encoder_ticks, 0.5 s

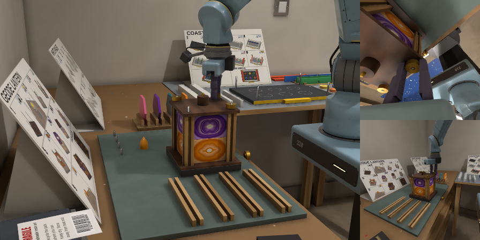R joints -42 29 -62 123 20 56 156, 450 -41 180, 0 0 -100, -54 -84 0, 23. Torso joints 529. Base. Camera 806 905 406, -25 -92 -29, -97 26 0
1572,2379,1346,3451,2280,2682,3821,23,529,0,0,2048

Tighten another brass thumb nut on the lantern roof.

1572,2379,1346,3451,2280,2682,3821,39,529,0,0,2048
